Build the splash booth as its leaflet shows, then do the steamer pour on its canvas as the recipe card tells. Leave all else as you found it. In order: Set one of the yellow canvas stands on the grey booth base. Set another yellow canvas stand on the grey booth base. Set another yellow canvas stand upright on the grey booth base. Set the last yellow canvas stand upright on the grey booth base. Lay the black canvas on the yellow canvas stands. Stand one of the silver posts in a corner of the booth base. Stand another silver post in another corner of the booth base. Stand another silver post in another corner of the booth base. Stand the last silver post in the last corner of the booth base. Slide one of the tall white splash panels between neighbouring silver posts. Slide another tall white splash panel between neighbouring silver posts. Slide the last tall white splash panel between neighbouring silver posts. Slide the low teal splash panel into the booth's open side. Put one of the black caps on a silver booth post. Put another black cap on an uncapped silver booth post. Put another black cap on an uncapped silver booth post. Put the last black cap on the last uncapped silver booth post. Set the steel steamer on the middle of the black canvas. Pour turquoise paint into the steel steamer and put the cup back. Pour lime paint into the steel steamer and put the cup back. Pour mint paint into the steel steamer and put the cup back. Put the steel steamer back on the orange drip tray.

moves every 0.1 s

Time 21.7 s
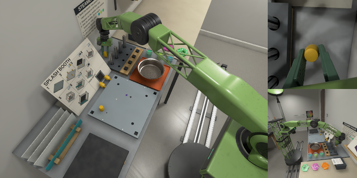C558 R445730473495594466401500513029e517622415

hold
hold
hold
R500491501
R500480503
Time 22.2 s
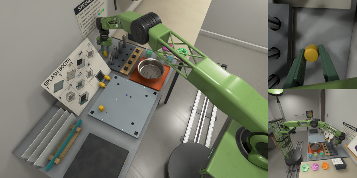C558 R445728473495594466401500513029e517621415

R500467503
R500459502
R501448501
R501440498
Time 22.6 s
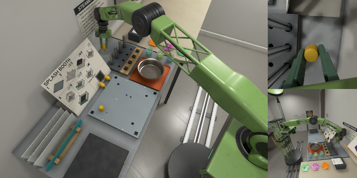C558 R446709474495594467401499513029e519609414

R503441488500499499500
R506448476499497499500
R510463462499496500500
R513479452500495500500
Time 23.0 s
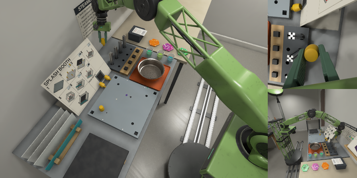C558 R449690461496594466400499508028e520583407

R515491444500494500500
R516497439500493499500
R517499437500492499500
R517499435500492499500
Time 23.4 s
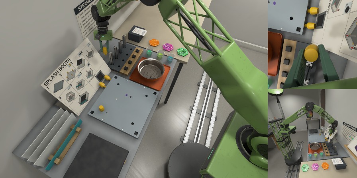C558 R454688439500594467400500500028e520560394

R518500436499493500500
R519500436499493500500
R519500436499493500500
R520500436500493499500
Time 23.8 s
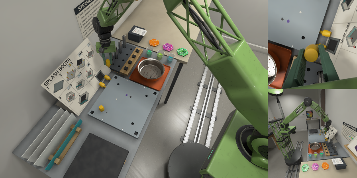C558 R462688412503594466401499489028e520544381

R521501437500493499500
R523502438500493500500
R525506440499493500500
R527513441499494499500
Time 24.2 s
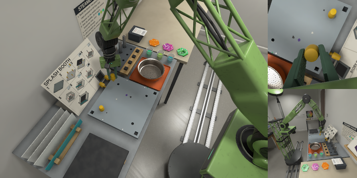C558 R472689385506594467402499479028e519533368

R528520444499494499500
R529525445500495500500
R530527448500495500500
R529530450500495500500
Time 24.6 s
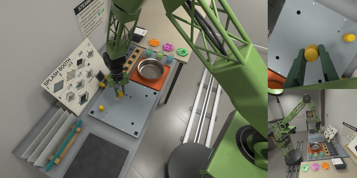C558 R485701358509594468404500471028e514532359

R529532451500495500500
R530532450500496500500
R528530453500496500500
R526528457499496499500
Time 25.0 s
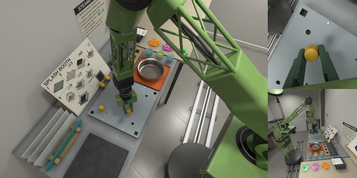C558 R496713340511594469406499465028e504539352

R521523466499496499500
R515516476
R508509486500499500500
R503504494
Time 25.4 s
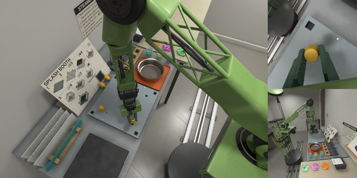C558 R503721329513594469408500462028e497545347

hold
hold
hold
R499506500
R499512500501500500500
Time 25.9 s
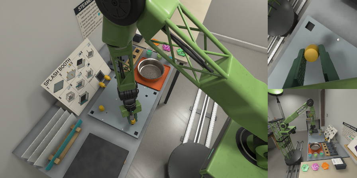C558 R503722328513594469408500462028e496547347

R499515500
R499514500
R500514500
R500513500
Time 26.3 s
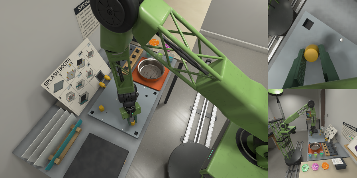C558 R502728328513594469408500462028e493553348

R500507500
hold
hold
hold
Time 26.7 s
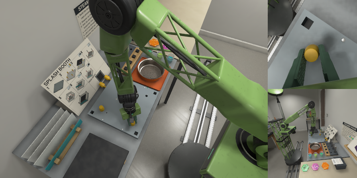C558 R502730328513594469408500462028e492554349

R500501500500500500515
hold
hold
hold
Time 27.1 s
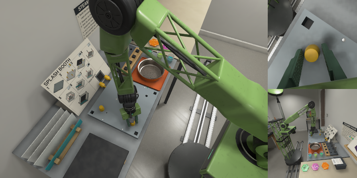C558 R502730329513594469408500462044e492555349

hold
hold
hold
hold
R499491502
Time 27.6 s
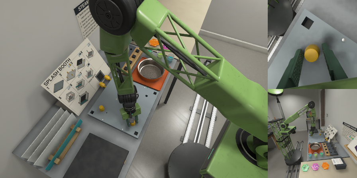C558 R502730328513594469408500462043e492555349

R498480504500500500504
R494468510500498500500
R488464517501496500500
R478470528502492501500
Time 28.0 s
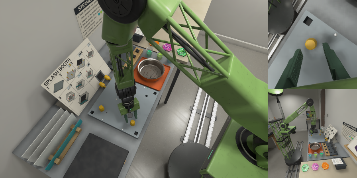C558 R499718333514595470409500459047e499543348

R472479536502489502500
R465488544502487503500
R461493549503486503500
R459498552504485503500
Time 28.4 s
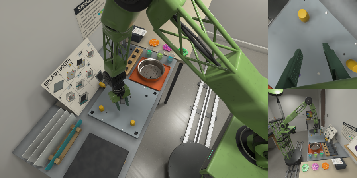C558 R486711351515596476418499443047e503539352

R458502553504485504500
R458503553504484504500
R458505553504484504500
R457508552504484504500
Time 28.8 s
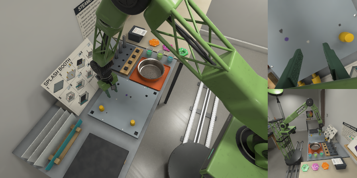C558 R470712371515598484431498427047e502546358

R458511552503485504500
R460512549503486504500
R464514544503487504500
R471512534503489503500
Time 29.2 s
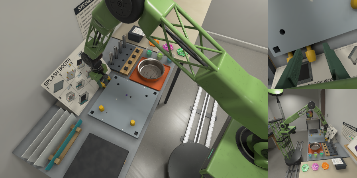C558 R453716393513599491448499414047e499558366

R479510524502492502500
R488506513
R495503505501498501500
hold
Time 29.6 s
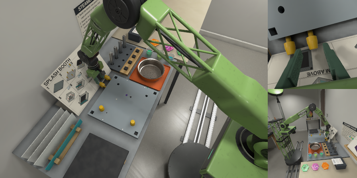C558 R446719402512599494457500410047e497564369

R500500499
hold
R501504500
R501510499
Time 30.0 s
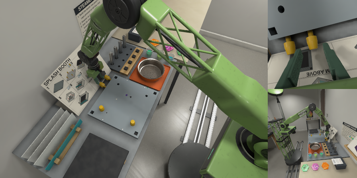C558 R446720402511599495457500409047e497564369

R501517499
R501523499
R502524500
R501520500
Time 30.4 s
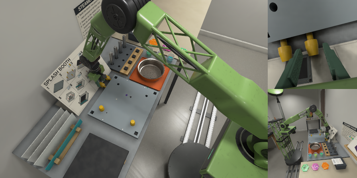C558 R446728402511599495457500410047e495570370

R501516499
R501513499
R501509500
hold
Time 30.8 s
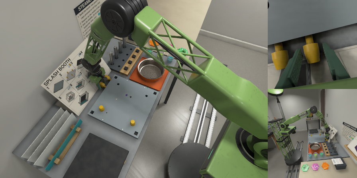C558 R447734402511599495457500410047e494575371

hold
R500500499500500500460
R500500500500500500460
R500500500500500500460
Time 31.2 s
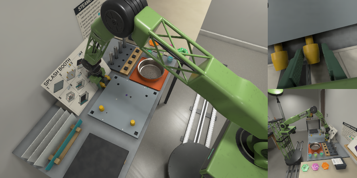C558 R447734402511599495457500410037e493575371

R500500500500500500463
hold
hold
hold
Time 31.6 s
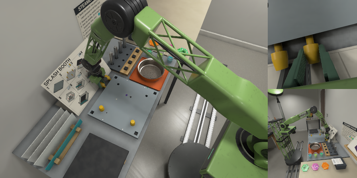C558 R447734402511599495457500410029e493575371

hold
R499492500
R499483501
R499474501
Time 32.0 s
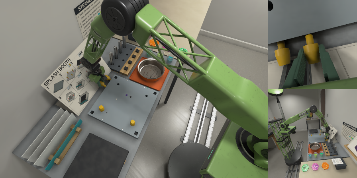C558 R446729402511599495457500409029e494572370

R498471501
R498474500
R499480500
R500489500
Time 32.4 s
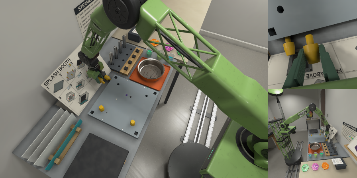C558 R446720402511599495457500410029e497564369

hold
hold
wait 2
B499505496
B496514489
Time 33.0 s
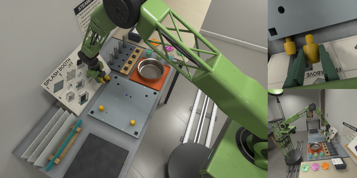C558 R446719402511599495457500410029e497564368

B493525480
B491534473
B488543466
R500500500 B485550461
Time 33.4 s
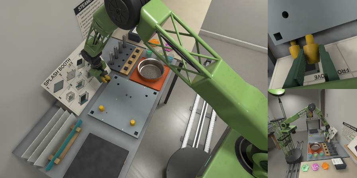C558 R450719404511599494450500413029e499564366

B482556456
B478559452
B474562449
B472562448
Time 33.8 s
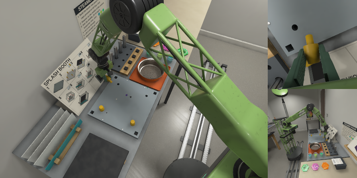C558 R461719404510599492439500421029e504564360

B470561449
B469558450
B468553453
B469546457
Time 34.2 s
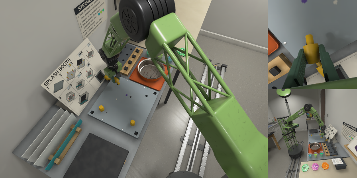C558 R475719401509599491428500431029e511564351

B472540463
B476533469
B481524476
B487516483
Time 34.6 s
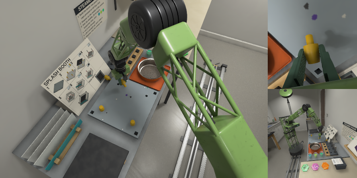C558 R486719397508599490421500438029e517564344

B493508491
hold
hold
hold
